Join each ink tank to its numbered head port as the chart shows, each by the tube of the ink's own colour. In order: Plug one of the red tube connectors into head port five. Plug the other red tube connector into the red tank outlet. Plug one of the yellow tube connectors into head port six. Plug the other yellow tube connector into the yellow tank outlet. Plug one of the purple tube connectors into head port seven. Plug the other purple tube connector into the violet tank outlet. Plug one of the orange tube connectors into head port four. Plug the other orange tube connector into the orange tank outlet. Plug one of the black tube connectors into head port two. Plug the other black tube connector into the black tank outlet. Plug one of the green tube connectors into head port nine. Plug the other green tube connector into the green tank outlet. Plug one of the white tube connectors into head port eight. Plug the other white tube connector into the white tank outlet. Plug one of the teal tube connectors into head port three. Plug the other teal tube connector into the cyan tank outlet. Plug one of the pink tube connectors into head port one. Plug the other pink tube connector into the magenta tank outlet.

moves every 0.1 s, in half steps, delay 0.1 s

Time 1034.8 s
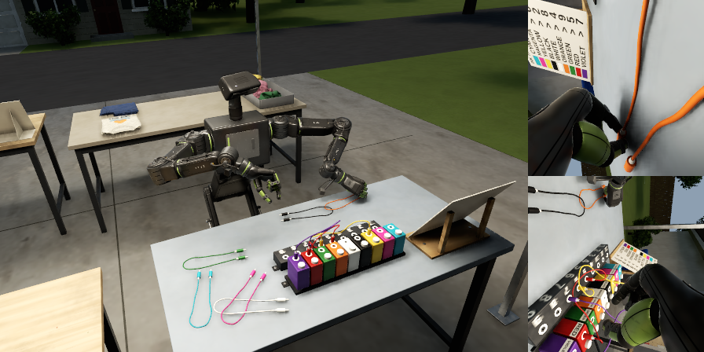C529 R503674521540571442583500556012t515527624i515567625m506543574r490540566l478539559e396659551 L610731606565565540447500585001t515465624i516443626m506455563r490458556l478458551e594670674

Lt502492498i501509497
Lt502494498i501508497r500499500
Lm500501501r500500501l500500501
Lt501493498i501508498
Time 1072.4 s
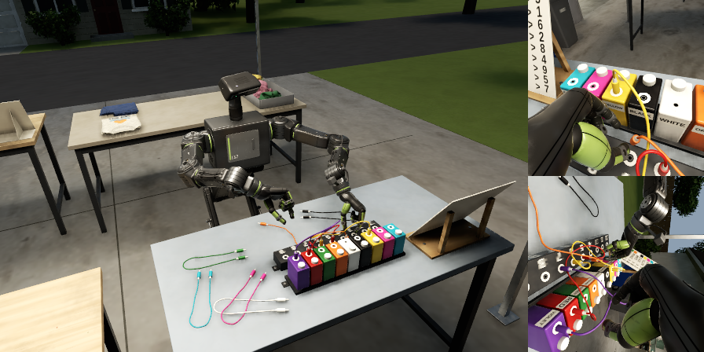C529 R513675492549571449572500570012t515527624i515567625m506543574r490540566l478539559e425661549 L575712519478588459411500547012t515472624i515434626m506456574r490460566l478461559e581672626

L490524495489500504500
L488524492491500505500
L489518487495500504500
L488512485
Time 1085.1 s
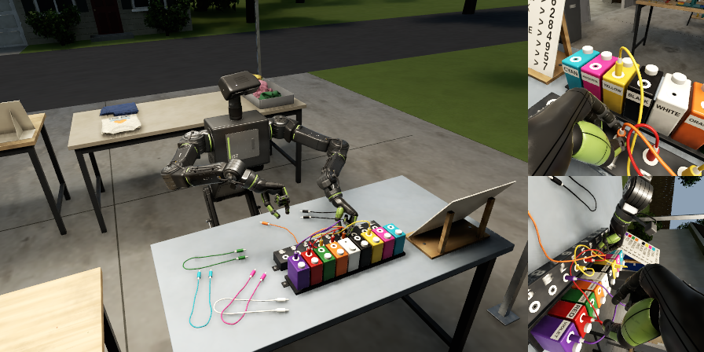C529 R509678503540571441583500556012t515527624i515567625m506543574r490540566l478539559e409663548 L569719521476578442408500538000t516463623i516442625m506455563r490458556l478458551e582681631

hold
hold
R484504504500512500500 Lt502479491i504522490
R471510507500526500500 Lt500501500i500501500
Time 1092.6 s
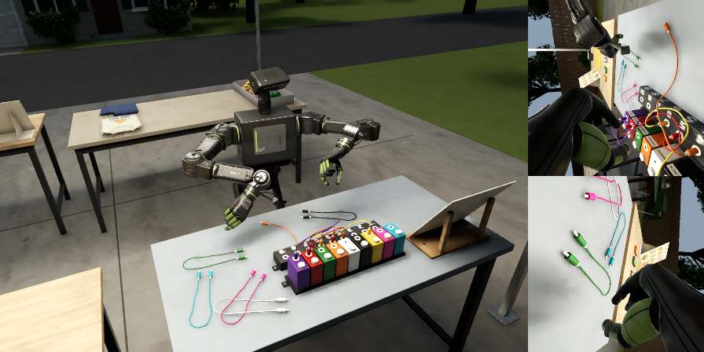C529 R459709531430571509487500401012t515527624i515567625m506543574r490540566l478539559e423664573 L562675544504571429600500505013t515473624i515433625m506456574r490460566l478461560e620661638

B496566471
B496565471
B497563472
B497560473
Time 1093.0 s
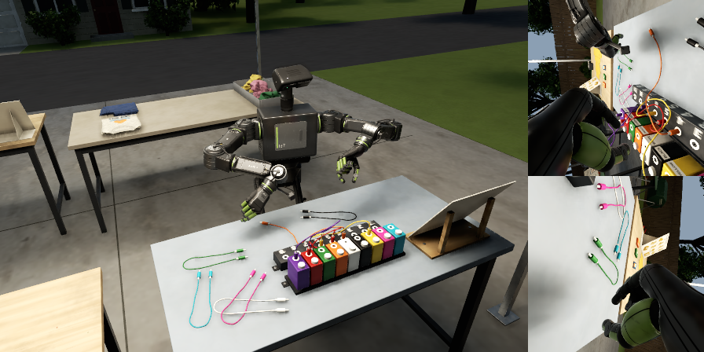C529 R475709544431571515478500402012t515527624i515567625m506543574r490540566l478539559e442664589 L578675548497571429600500497013t515473624i515433625m506456574r490460566l478461560e643661636

B497558474
B497553477
B497548479
B498541482
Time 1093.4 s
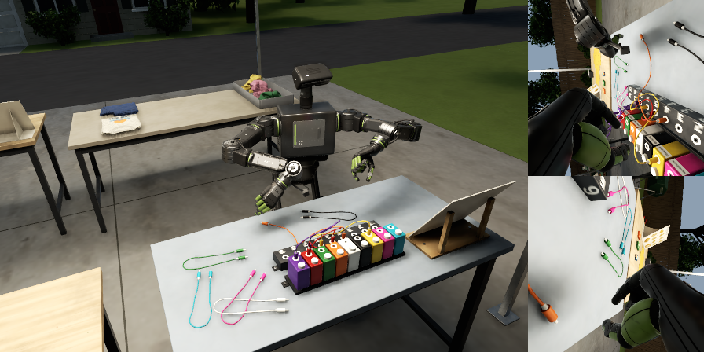C529 R489709553432571520471500404012t515527624i515567625m506543574r490540566l478539559e460664601 L592675549492571430599501489013t515473624i515433625m506456574r490460566l478461560e664661632

B498533485
B498526489
B499518492
B499510495
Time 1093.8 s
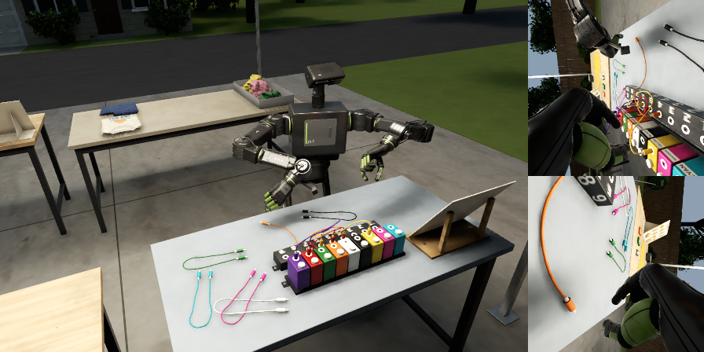C529 R497709558433571523467500406012t515527624i515567625m506543574r490540566l478539559e471664608 L599675550489571430599500485013t515473624i515433625m506456574r490460566l478461560e676661629

hold
hold
hold
hold
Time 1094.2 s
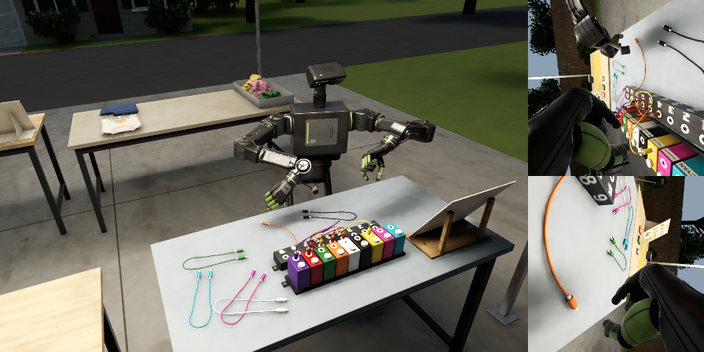C529 R497709559434571524466500406012t515527624i515567625m506543574r490540566l478539559e473664609 L599675550489571430599500484013t515473624i515433625m506456574r490460566l478461560e678661628

hold
hold
hold
hold
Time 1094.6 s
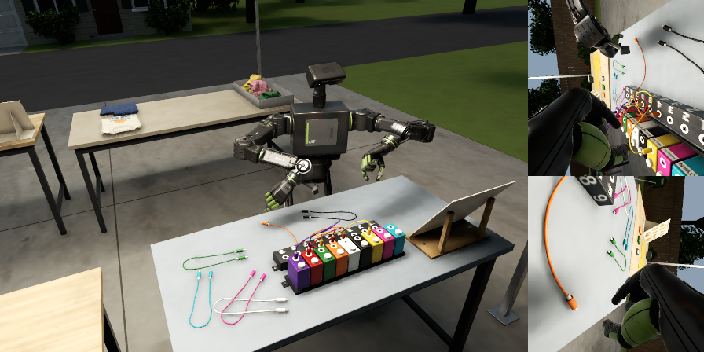C529 R497709559434571524466500406012t515527624i515567625m506543574r490540566l478539559e473664609 L600675550489571430599500484013t515473624i515433625m506456574r490460566l478461560e679661629

R492508501
R487518500e494498502
R490530502e500494500 Le500498500
R496538501500498500500e507494495 Le500500500
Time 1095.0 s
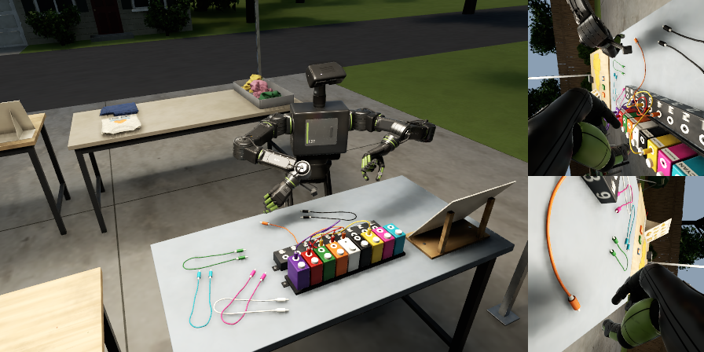C529 R496712558434571524466500406012t515527624i515567625m506543574r490540566l478539559e472664609 L600675550489571430599500484013t515473624i515433625m506456574r490460566l478461560e679660629

R501540502e511498494 Le500502500
R501532502e509502496
R499518503
R499504503
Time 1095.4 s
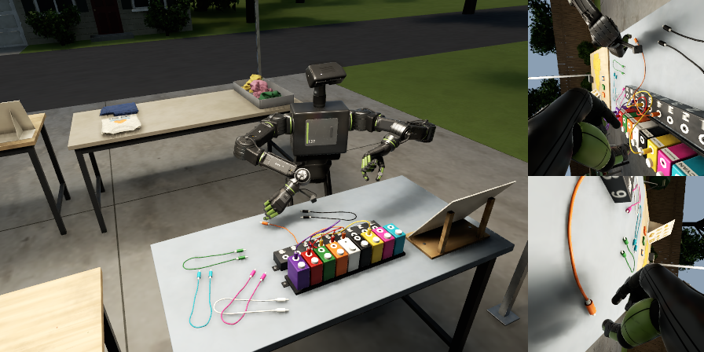C529 R496720558433571523467500406012t515527624i515567625m506543574r490540566l478539559e473663608 L600675550489571430599500484013t515473624i515433625m506456574r490460566l478461560e679661629

hold
hold
R496512500502506506500
R493524498504510511500
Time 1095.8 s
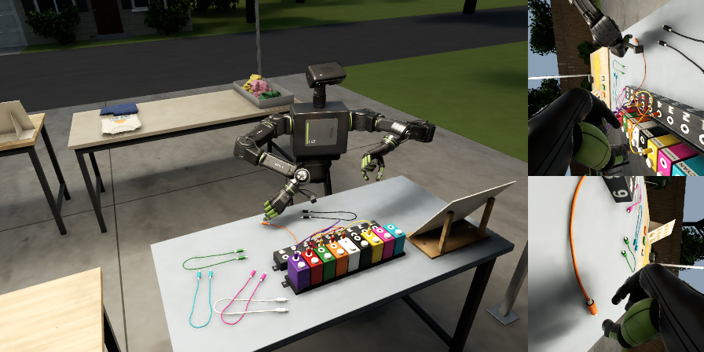C529 R495720558433571524467500406012t515527624i515567625m506543574r490540566l478539559e473663608 L600675550489571430599500484013t515473624i515433625m506456574r490460566l478461560e679661628

R493530498504510511500
R493530498502508510500
R496528501
R497522503501502502500
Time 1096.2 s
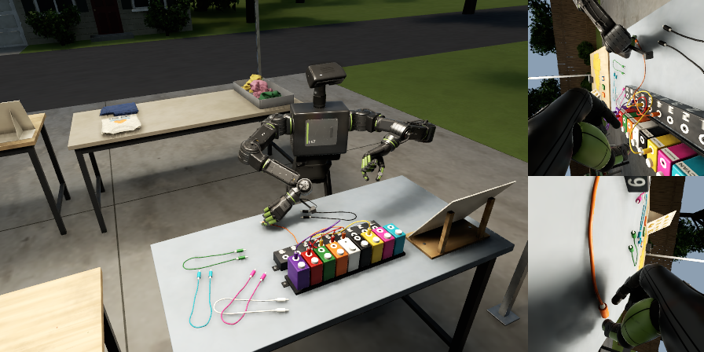C529 R494727558430564530460500408012t515527624i515567625m506543574r490540566l478539559e478668606 L600675550489571430599500484013t515473624i515433625m506456574r490460566l478461560e679661628

R499512503
hold
hold
R503500501
R505498502t501500500
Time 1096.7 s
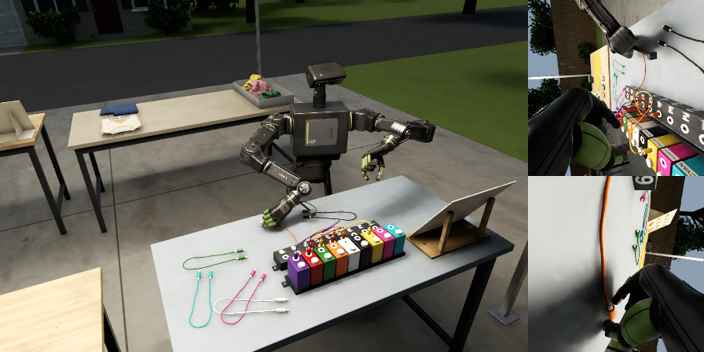C529 R494729558430564531459500409012t514527624i515567625m506543574r490540566l478539559e479670606 L600675550489571430599500484013t515473624i515433625m506456574r490460566l478461560e679661628

Rt502500501
R501498502
Ri501499500
hold
Rt501506500i500495500
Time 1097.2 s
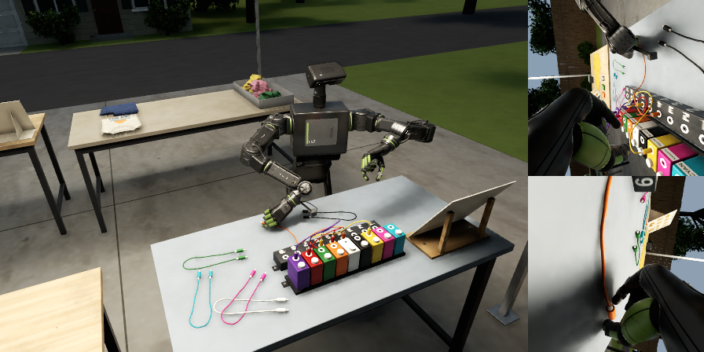C529 R494729558430564531460500409012t514528625i515567625m506543574r490540566l478539559e480670605 L600675550489571430599500484013t515473624i515433625m506456574r490460566l478461560e679661628

hold
Rt500507500i500495500
Rt501506500i501494500
Rt501506500i501494500
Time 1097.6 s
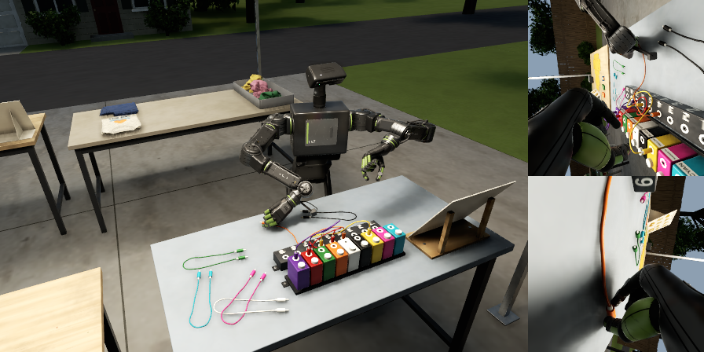C529 R494729558430564531460500409004t514534625i515563626m506543574r490540566l478539559e480670605 L600675550489571430599500484013t515473624i515433625m506456574r490460566l478461560e679661628

Rt501506499i501493499
Rt501503499i501496499
Rt501508497i502491497m500500499r500500499
Rt502514495i503485495m500500497r500500497l501500497
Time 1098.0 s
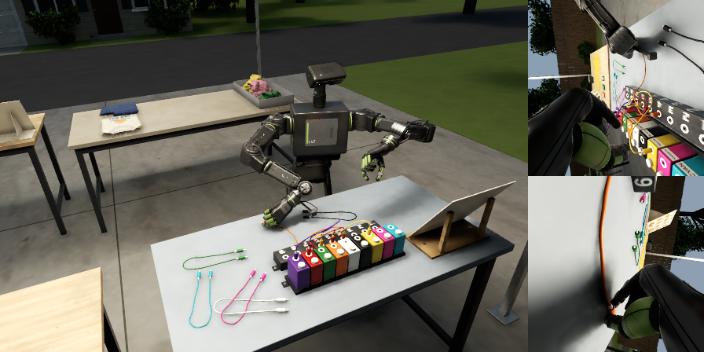C529 R494729558430564531460500409001t515536625i515561626m506543574r490540566l478539559e480670605 L600675550489571430599500484013t515473624i515433625m506456574r490460566l478461560e679661628

Rt502517494i503482493
Rm500500497r500500497
Rm500500497r500500497l501501498
Ri503483494m500500497l501501498
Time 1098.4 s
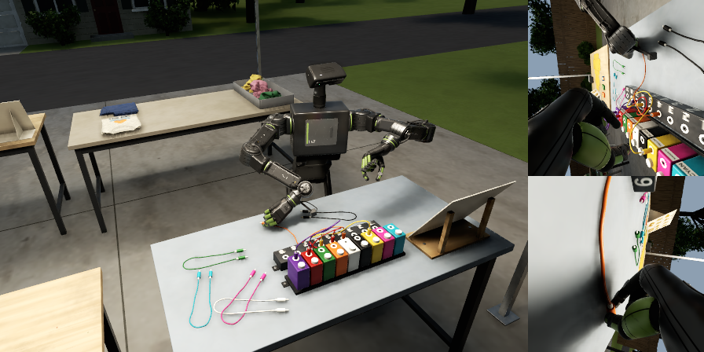C529 R494729558430564531460500409000t515538624i516560626m506544571r490540563l479540556e480670605 L600675550489571430599500484013t515473624i515433625m506456574r490460566l478461560e679661628

Rm500500497r500500497l500500498
Rm500500497l500500498
Rm500500497r500501497l500500498
hold
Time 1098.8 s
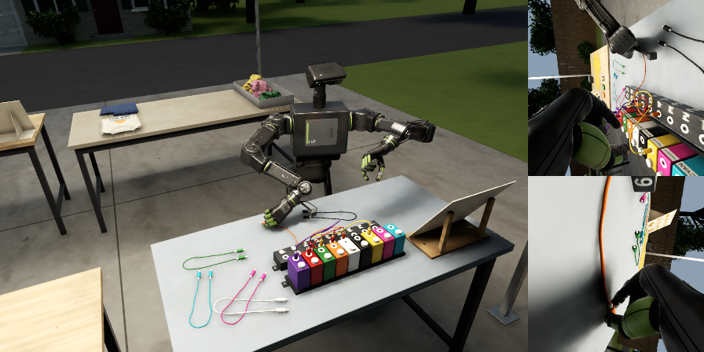C529 R494729558430564531460500409000t515538624i516560626m506544567r490540559l479540553e480670605 L600675550489571430599500484013t515473624i515433625m506456574r490460566l478461560e679661628

Rm500500497r500501498l500501498
hold
R499496503 L500496500
R499480503m500501499r499501499l500501499e503476497 L508492486500498500500
R500458500499500498500t501513495i502485495e501454497 L515486471500496500500
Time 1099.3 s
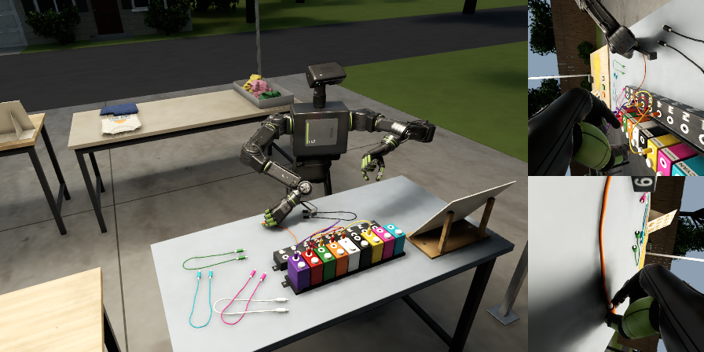C529 R494729558430564531460500409000t515538624i516560626m507544564r490541557l478541551e480670605 L600675550489571430599500484013t515473624i515433625m506456574r490460566l478461560e679661628

R507444495497498493500t501512496i502487496r500501499 L524480455500496500500
R515442488492498486500t500507498i501491498r500502499e499444503 L530474444500494500500
R523454481492498478500t501507498r500501500l500500501 L531478439499494498500
R531458473489498470500t501508498i502490497m500500501 L529472440497494499500
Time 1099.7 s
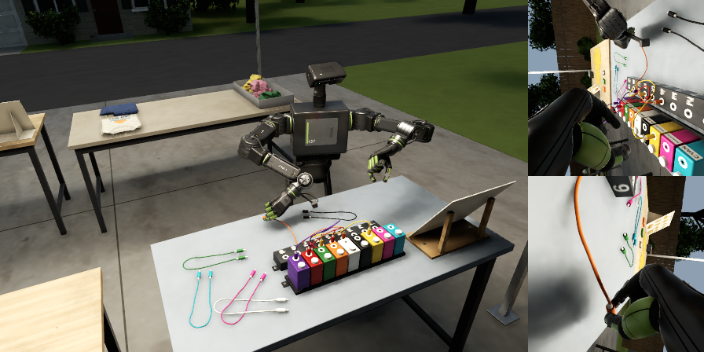C529 R496719556433569528461500408000t515537624i516560626m507545563r490542556l478542551e479659606 L605672540491571430599500488013t515473624i515433625m506456574r490460566l478461560e675659625

R534466470487498466500i501491497r500500501l501499501 L524476450498494501500
R534468470485498467500 L518484463500494500500
R534468472485498467500t501509497i501492497 L510490481
R534468472487496466500 L503494497
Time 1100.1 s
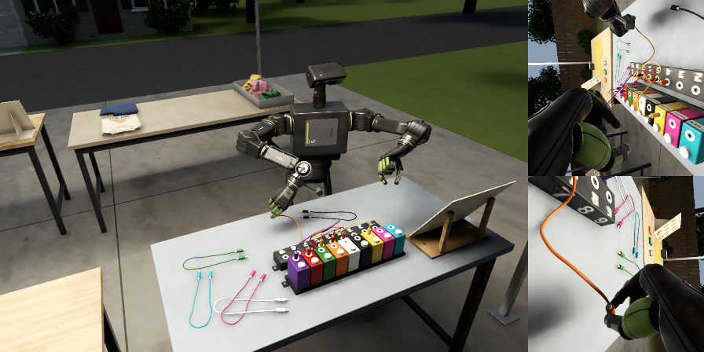C529 R504712549451585520462500407001t515536625i516559626m507545564r490543557l478541552e477655607 L611667528494571430600500492013t515473624i515433625m506456574r490460566l478461560e669657620

R534468472487496466500
R532468473487498466500
R534470470487498466500
R534470470487496466500
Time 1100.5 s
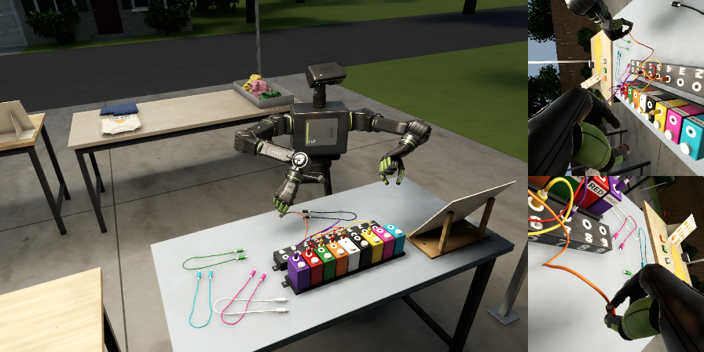C529 R513706542473596510465500406001t515537625i516560626m507545564r490543557l479541552e474655609 L611667527495571430600500492013t515473624i515433625m506456574r490460566l478461560e668657620

R532470471487496464500
R532472471487498464500
R534472472487498466500
R534472472487496466500
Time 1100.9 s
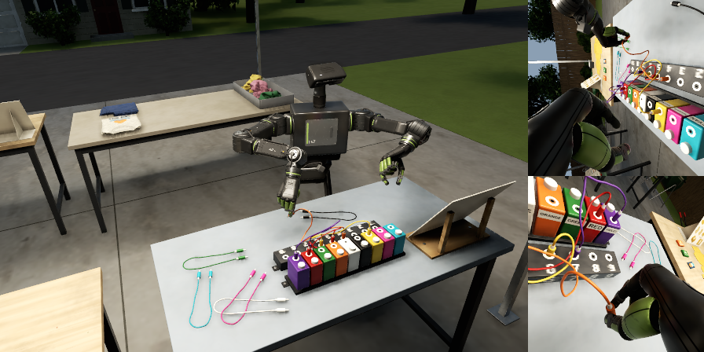C529 R521700535499600501467500406001t515537625i516560626m507545564r490543557l479541552e472656610 L611667527495571430600500492013t515473624i515433625m506456574r490460566l478461560e668657620

R532472471489496466500
R532472471489498466500
R534472470489498466500
R536472471488496464500
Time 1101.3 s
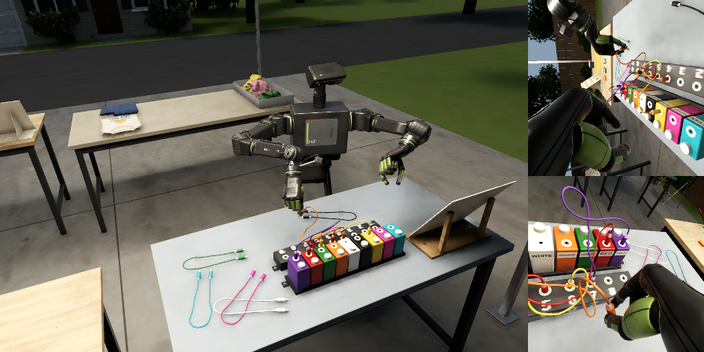C529 R529694528524597493469500405001t515537625i516560626m507545564r490543557l479541552e472659610 L611667527495571430600500492013t515473624i515433625m506456574r490460566l478461560e668657620

R534474472488496464500
R532474473489498466500t501510497i501490497
R531476473491498469500t502511496i502488496
R526480477492498473500t501508498i501492498e509510495
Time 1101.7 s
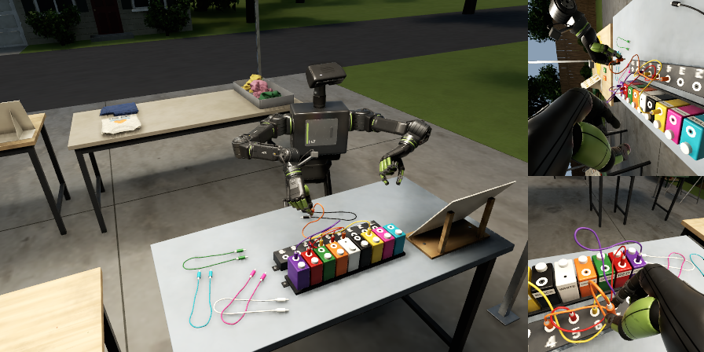C529 R538688521549586486472500404001t515537625i516560626m507545564r490543557l479541552e472663609 L611667527495571430600500492013t515473624i515433625m506456574r490460566l478461560e668657620

R517488489494500483500
hold
R499498503
hold
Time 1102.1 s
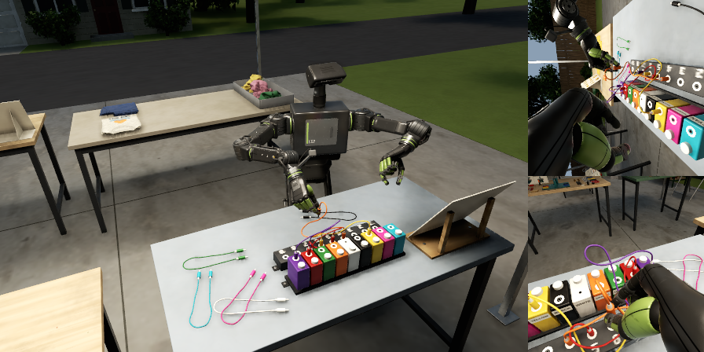C529 R542685517560579483473500404001t515537625i515560626m507545564r490543557l479541552e473664608 L611667527495571430600500492013t515473624i515433625m506456574r490460566l478461560e668657620

hold
hold
R507506485499502498500
R516514464499506496500
